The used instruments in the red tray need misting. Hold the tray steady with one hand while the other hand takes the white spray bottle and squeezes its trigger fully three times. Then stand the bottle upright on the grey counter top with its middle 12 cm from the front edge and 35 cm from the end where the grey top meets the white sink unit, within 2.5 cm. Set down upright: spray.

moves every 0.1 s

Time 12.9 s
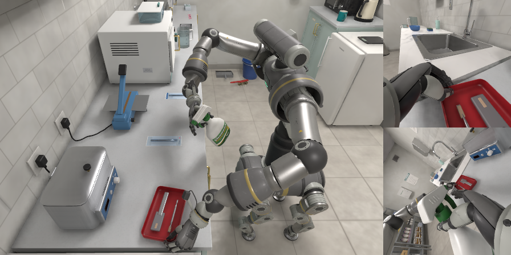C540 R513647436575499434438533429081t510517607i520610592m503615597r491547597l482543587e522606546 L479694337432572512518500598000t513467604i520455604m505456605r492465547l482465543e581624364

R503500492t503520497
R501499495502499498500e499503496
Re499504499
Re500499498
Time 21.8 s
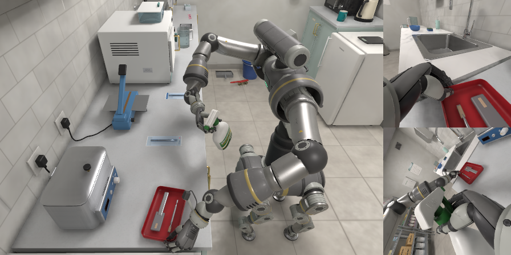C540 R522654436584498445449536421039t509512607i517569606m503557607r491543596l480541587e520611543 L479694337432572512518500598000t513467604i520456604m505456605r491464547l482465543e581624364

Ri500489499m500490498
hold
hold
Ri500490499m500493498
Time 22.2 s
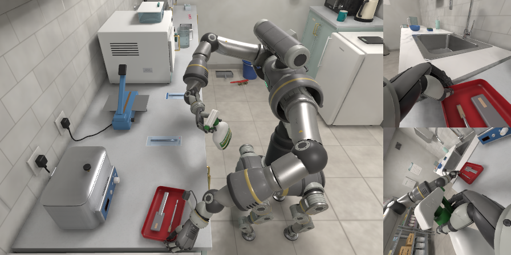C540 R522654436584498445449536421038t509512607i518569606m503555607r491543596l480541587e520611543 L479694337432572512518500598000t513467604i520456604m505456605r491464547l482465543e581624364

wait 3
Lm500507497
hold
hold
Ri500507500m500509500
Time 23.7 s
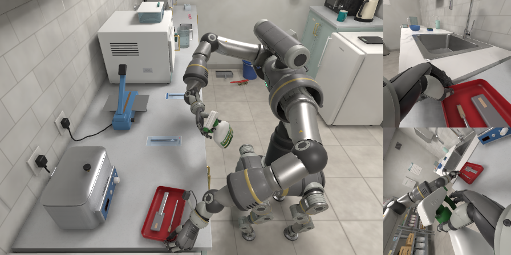C540 R522654436584498445449536421071t509515607i521601598m502596607r487545597l479542587e520611543 L480694337432572512518500598000t513467604i520456604m506456605r491464547l482465543e581624364

hold
hold
Rt506523497i498495503m502494501
Rt508523497i498488505m502486504
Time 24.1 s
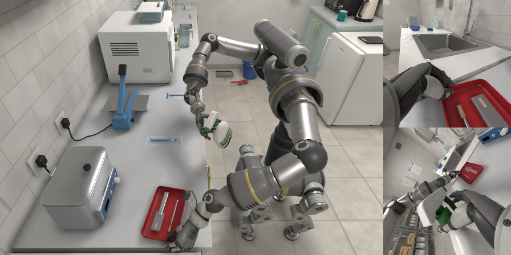C540 R522654436584498445449536421072t508515607i520600599m503598606r487544597l479542587e520611543 L480694337432572512518500598000t513467604i520456604m506456605r491464547l482465543e581624364

Ri498488506m501486504
Rt508522497i499487504m499486502
Ri499487503m499486501
Ri500487503m500486501
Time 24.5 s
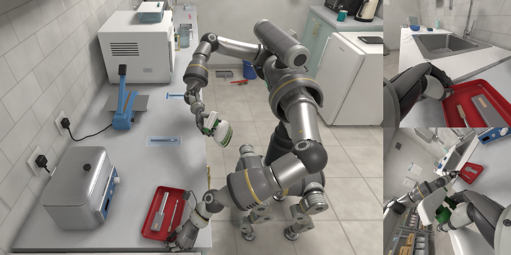C540 R522654436584498445449536421055t510515607i518585604m502579609r487544596l480541587e520611543 L479694337432572512518500598000t513467604i520456604m506456605r491464547l482465543e581624364

Rt505521498i500487502m501486500
Rt505522497i500487502m501486499
Ri499487501m501486498l503495497
hold
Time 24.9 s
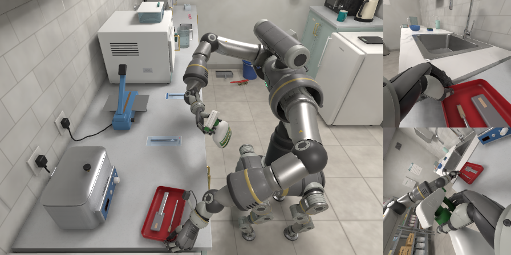C540 R522654436584498445449536421049t509512607i519578605m503569609r487543596l480541587e520611543 L480694337432572512518500598000t513467604i520456604m506456605r491464547l482465543e581624364

hold
hold
Rt506525497i499494500m500498498
Ri499487500m500489497
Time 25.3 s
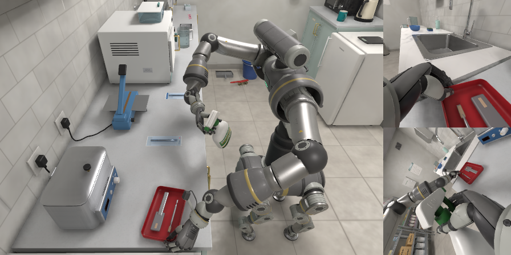C540 R522654436584498445449536421049t508512607i519578605m503569608r487543596l480541587e520611543 L479694337432572512518500598000t513467604i520456604m506456605r491464547l482465543e581624364

Rm500489498
Rt507525497i499488500
Ri499491500m500494499
Rt508525497m500496499
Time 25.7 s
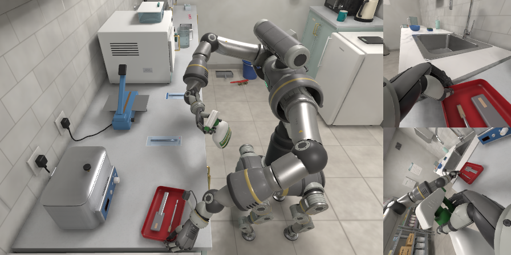C540 R522654436584498445449536421045t508512607i518575605m503565608r488543596l480540586e520611543 L479694337432572512518500598000t513467604i520456604m506456605r491464547l482465543e581624364

Rt509525497 Lt502489496
hold
hold
Rt506525497i499489500m500488497
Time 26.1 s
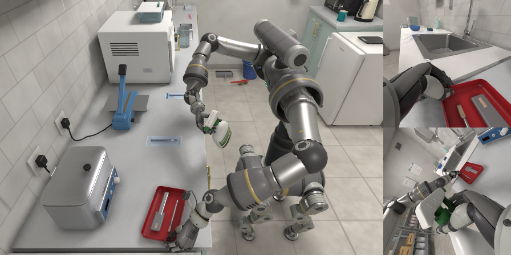C540 R522654436584498445449536421046t509512607i518575605m503565608r488542595l480540586e520611543 L480694337432572512518500598000t513467604i520456604m506456605r491464547l482465543e581624364

hold
hold
Rm501492498
Rt507525497m501494498
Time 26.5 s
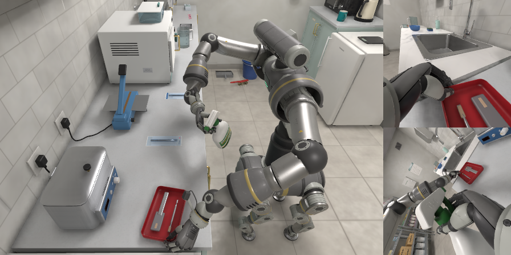C540 R522654436584498445449536421043t508512607i518573605m503562607r488542595l480540586e520611543 L479694337432572512518500598000t513467604i520456604m506456605r491464547l482465543e581624364

hold
hold
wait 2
Rt506525497i499489500m500491497
Rt507525497m500490497
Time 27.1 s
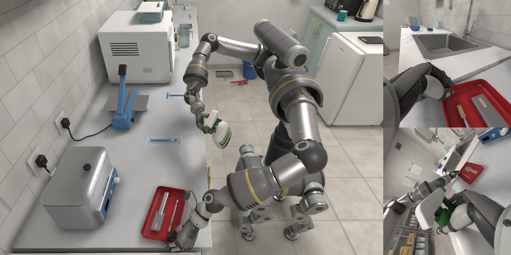C540 R522654436584498445449536421044t508511607i518573605m503562607r488542595l480540586e520611543 L479694337432572512518500598000t513467604i520456604m506456605r491464547l482465543e581624364

hold
Rt508525497m500492498
Ri500491500m500493498
Rt509525497m500494498
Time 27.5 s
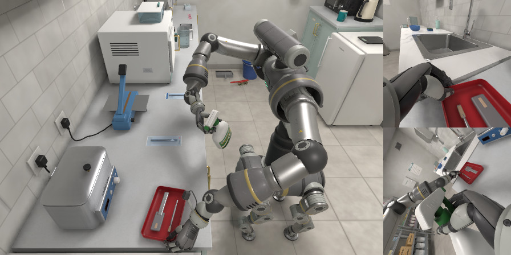C540 R522654436584498445449536421042t508511607i518572605m503561607r488542595l480540586e520611543 L479694337432572512518500598000t513467604i520456604m506456605r491464547l482465543e581624364

hold
hold
hold
Rt506525497i499489500m501491498
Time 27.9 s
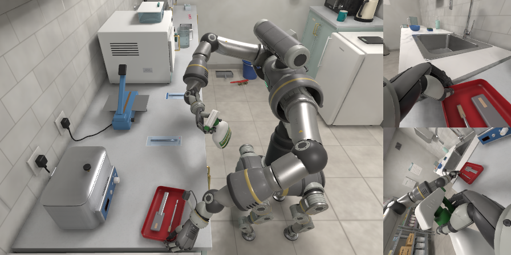C540 R522654436584498445449536421043t509511607i518572606m503561607r488542595l480540586e520611543 L479694337432572512518500598000t513467604i520456604m506456605r491464547l482465543e581624364

Ri499488499
Ri499489499
Rt507526497
Rt508525497i499492499
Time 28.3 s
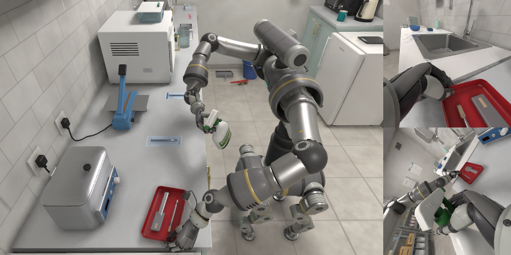C540 R522654436584498445449536421041t508511606i518570605m504559607r488542595l480540586e520611543 L479694337432572512518500598000t513467604i520456604m506456605r491464547l482465543e581624364

Rt509525497
hold
hold
hold
Rt506525497i500490500m500491497
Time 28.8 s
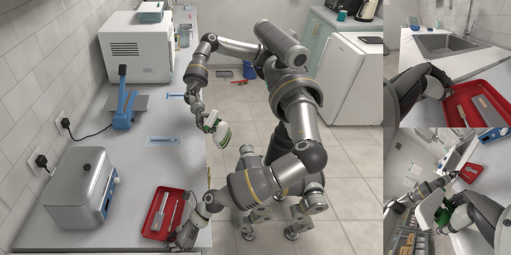C540 R522654436584498445449536421041t509511606i518570605m504559607r488542595l480540586e520611543 L479694337432572512518500598000t513467604i520456604m506456605r491464547l482465543e581624364

Rm500490497
Rt507525497
Lm498508496
Rt509525497i499492500m500493498
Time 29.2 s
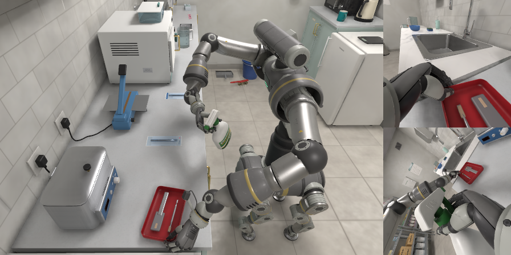C540 R522654436584498445449536421040t508510606i518569606m503557607r488542595l480540586e520611543 L479694337432572512518500598000t513467604i520456604m505456605r491464547l482465543e581624364

hold
hold
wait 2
Rt506525497i500490499m500491497
Ri500489499m500490497
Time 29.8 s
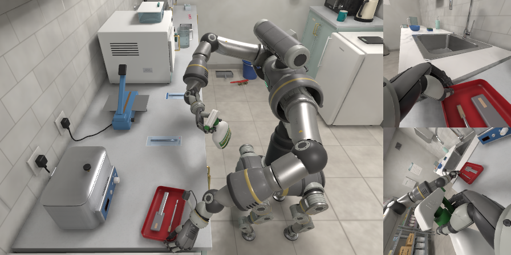C540 R522654436584498445449536421040t509511606i518570606m503558607r488541595l481540586e520611543 L479694337432572512518500598000t513467604i520456604m504456605r491464547l482465543e581624364

Rt507525497
Rm501492497
Rt509525497i499491499m501493498
hold
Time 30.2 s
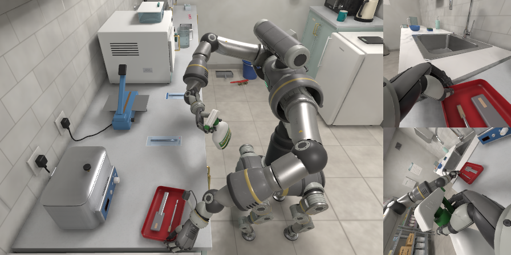C540 R522654436584498445449536421039t508510606i519568606m503556607r488541595l481540586e520611543 L479694337432572512518500598000t513467604i520456604m504456605r491464547l482465543e581624364

hold
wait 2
Rt506525497i499490499m500492497
Rt507525497i499489499m500491497
Lt500489496m501507496
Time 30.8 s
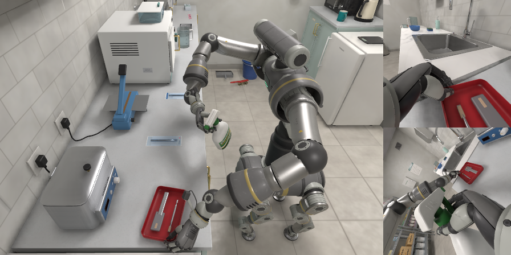C540 R522654436584498445449536421039t508510606i518568606m503555607r488541595l480540586e520611543 L479694337432572512518500598000t513467604i520456604m504456605r491464547l482465543e581624364

Rt508525497
Rt509525497m500493498
Rt510525497
hold
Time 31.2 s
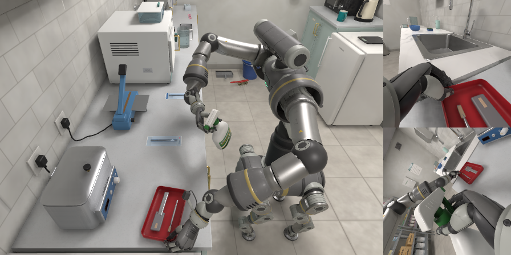C540 R522654436584498445449536421038t509510606i518567606m503554607r488541595l481539586e520611543 L480694337432572512518500598000t513467604i520456604m506456605r491464547l482465543e581624364

hold
hold
Rt506525497i500509500m500508500
Ri500512499m500512502
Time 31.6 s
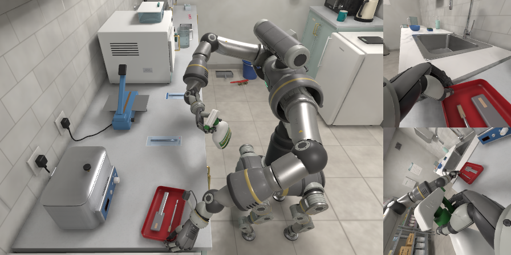C540 R522654436584498445449536421045t509510606i518574606m502562608r488541595l481540586e520611543 L479694337432572512518500598000t513467604i520456604m506456605r491464547l482465543e581624364

Ri501513499m500513503
Ri501513497m500514501
Ri502513497m501514500
Rt506522497i501513496m501514499r504492494
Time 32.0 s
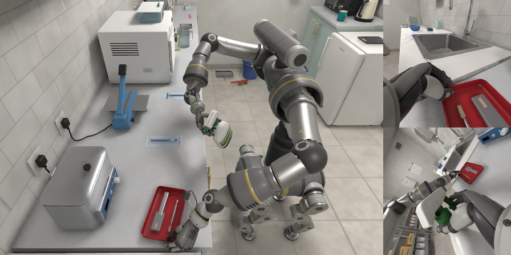C540 R522654436584498445449536421060t510514606i520591603m502581610r488543596l480541587e520611543 L479694337432572512518500598000t513467604i520456604m506456605r491464547l482465543e581624364

Rt506520497i501512495m500514498r504491494l503495497
Ri501511494m499514497
Rt504519497m498514496l502494497
hold
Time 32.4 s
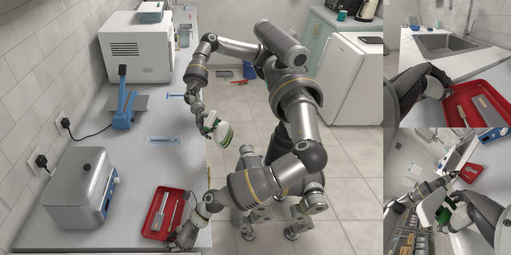C540 R522654436584498445449536421073t510514606i521603597m502596607r488543595l480541586e520611543 L479694337432572512518500598000t513467604i520456604m506456605r491464547l482465543e581624364

hold
Rt503519497i498495503m502494501
Ri498488506m502486504 Lt501489496m498507496
Ri498488505m501486503
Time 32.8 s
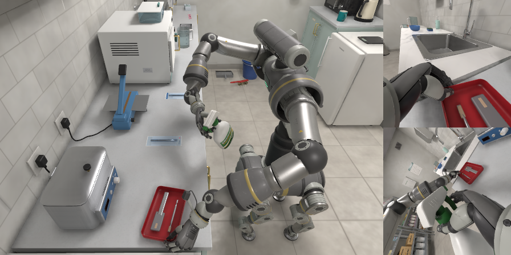C540 R522654436584498445449536421066t510514606i519596600m502591608r488543595l480541587e520611543 L479694337432572512518500598000t513467604i520456604m506456605r491464547l482465543e581624364

Ri499488504m500486502
Ri499487503m500486501
Ri500487503m500486500
Rt504519497i500487502m501486500
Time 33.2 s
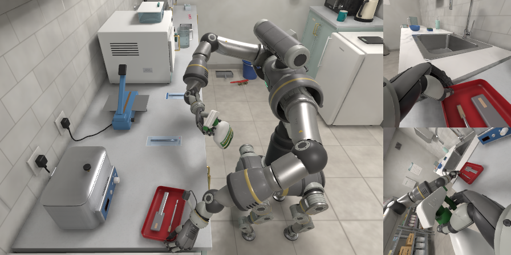C540 R522654436584498445449536421051t509514606i518581604m502574609r488543595l480541587e520611543 L479694337432572512518500598000t513467604i520456604m505456605r491464547l482465543e581624364

Ri500487501m501487499
Rt506521497i499487501m501487498
hold
hold
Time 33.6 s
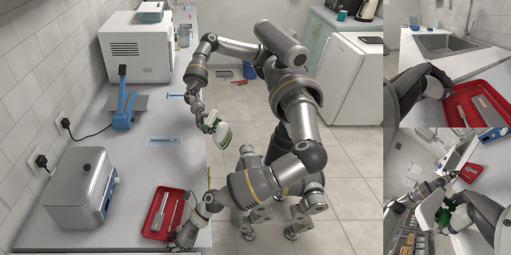C540 R522654436584498445449536421046t509511606i518574605m503565608r488542595l480540586e520611543 L479694337432572512518500598000t513467604i520456604m505456605r491464547l482465543e581624364

Rt506523497i499494500m500497498
Ri499489500m500488496
Rm500487497
Rt507523497
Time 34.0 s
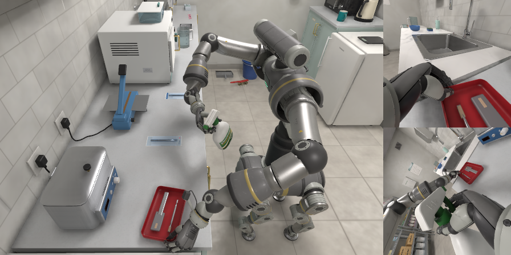C540 R522654436584498445449536421042t509511606i518572605m503560607r488541595l480539586e520611543 L479694337432572512518500598000t513467604i520456604m505456605r491464547l482465543e581624364

Ri500493500m500494499
Rt508523497i500495500m500497499
hold
hold
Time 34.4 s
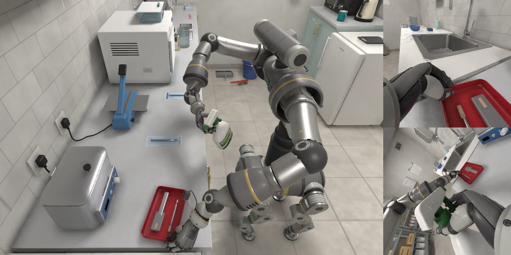C540 R522654436584498445449536421043t509511606i518572605m503561607r488541594l481539586e520611543 L479694337432572512518500598000t513467604i520456604m505456605r491464547l482465543e581624364

hold
Rt505523497
Ri499489500m501491497
hold
hold
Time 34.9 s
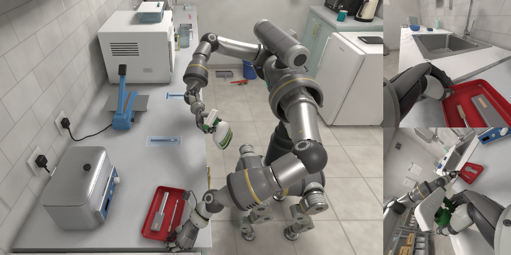C540 R522654436584498445449536421041t509511606i518570605m504559606r488541594l481539586e520611543 L479694337432572512518500598000t513467604i520456604m505456605r491464547l482465543e581624364

Rt506524497i500492500m500494498
Rt507524497i500493500
hold
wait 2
Rt506524497i499490499m500491499
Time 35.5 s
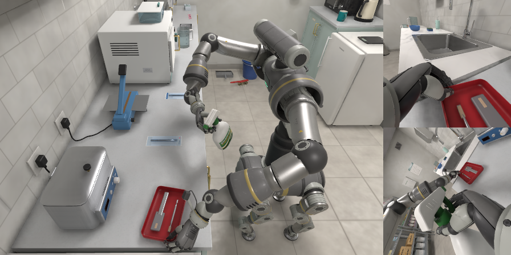C540 R522654436584498445449536421041t509510606i518570606m504558606r488541594l481539586e520611543 L479694337432572512518500598000t513467604i520456604m505456605r491464547l482465543e581624364

Ri499489499 Lm500506497
hold
Ri500491499m500494498
Rt507524497m500494499
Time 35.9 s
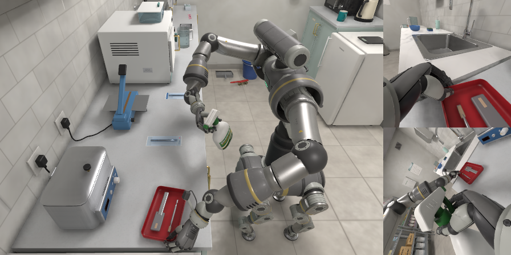C540 R522654436584498445449536421039t509510606i518568605m503555607r488541594l481539586e520611543 L479694337432572512518500598000t513467604i520456604m506456605r491464547l482465543e581624364

hold
hold
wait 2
Rt506524497i499490500m500492497
Rm500491496
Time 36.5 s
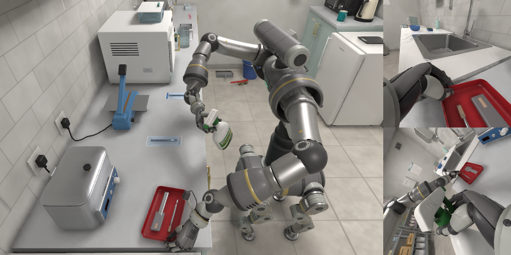C540 R522654436584498445449536421038t509510606i518567606m503554607r488541594l481539586e520611543 L479694337432572512518500598000t513467604i520456604m506456605r491464547l482465543e581624364

hold
Rt507524497i500491499m501494497
Rm501495498
Ri500492499
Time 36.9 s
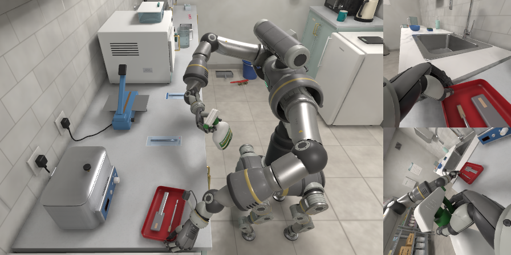C540 R522654436584498445449536421038t509510605i518566606m503553606r488541594l481539586e520611543 L479694337432572512518500598000t513467604i520456604m506456605r491464547l482465543e581624364

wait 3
Rt506524497i500491499m500492498
Ri499490499
hold
Rt507524497
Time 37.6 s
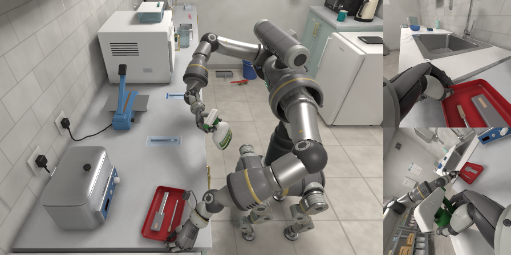C540 R522654436584498445449536421037t508510605i518566606m503552607r488540594l481539586e520611543 L479694337432572512518500598000t513467604i520456604m506456605r491464547l482465543e581624364

Rt508524497
Ri500492499
hold
hold
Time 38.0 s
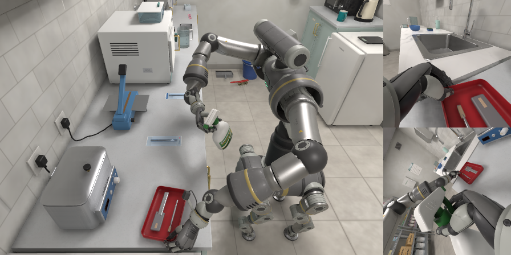C540 R522654436584498445449536421037t509510605i518566606m503552607r489540594l481539585e520611543 L479694337432572512518500598000t513467604i520456604m506456605r491464547l482465543e581624364

hold
Rt506524497m501491497
Ri500491499m501490497
Rm501491497
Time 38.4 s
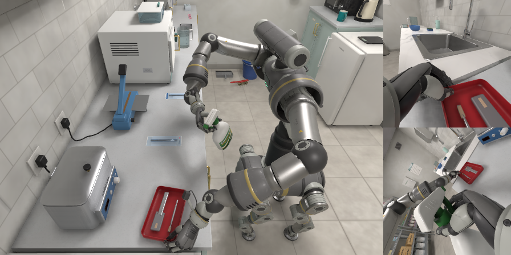C540 R522654436584498445449536421036t509510605i518565606m503551607r489540594l481539585e520611543 L479694337432572512518500598000t513467604i520456604m506456605r491464547l482465543e581624364

hold
Rm500493498
Rt507524497
hold
hold
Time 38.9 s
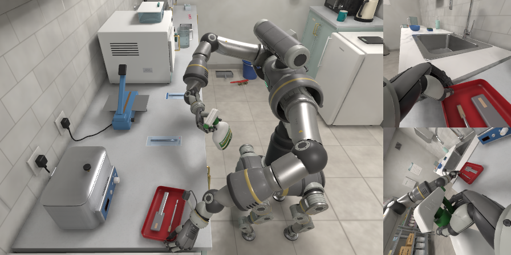C540 R522654436584498445449536421036t509509605i518565606m503550607r489540594l481539585e520611543 L479694337432572512518500598000t513467604i520456604m506456605r491464547l482465543e581624364

hold
Rt506524497i499491500m501493497
hold
hold
Rt507524497
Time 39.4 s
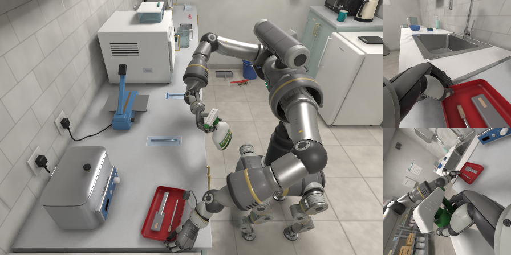C540 R522654436584498445449536421036t508509605i518564606m504550607r489540594l481539585e520611543 L479694337432572512518500598000t513467604i520456604m506456605r491464547l482465543e581624364

Rt508524497
Rm500493497
hold
hold
hold
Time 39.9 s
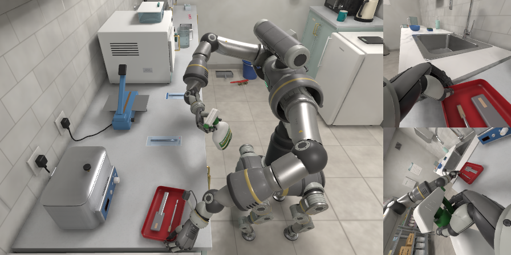C540 R522654436584498445449536421035t509509605i518564606m503550607r489540594l481538585e520611543 L479694337432572512518500598000t513467604i520456604m506456605r491464547l482465543e581624364

Rt506524497i500512500m500507500
Ri500511500m500509501
Ri501513499m500513503
Ri501513498m501514502
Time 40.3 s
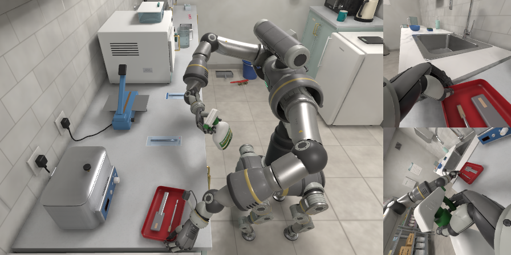C540 R522654436584498445449536421050t509510605i519579606m503567610r488540594l481539586e520611543 L479694337432572512518500598000t513467604i520456604m506456605r491464547l482465543e581624364

Rt506523497i502513497m502514501
Rt506522497i502513496m503514500
Rt506520498i501512495m501514499r504492494l503495497
Rt505519498i500512495m499514498
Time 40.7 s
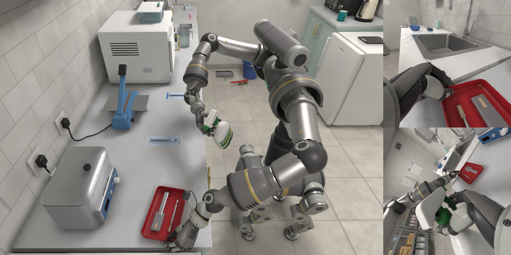C540 R522654436584498445449536421065t510512605i520596601m505584610r488541595l480539586e520611543 L479694337432572512518500598000t513467604i520456604m506456605r491464547l482465543e581624364

Ri500510495m498514497r504491494
hold
hold
hold
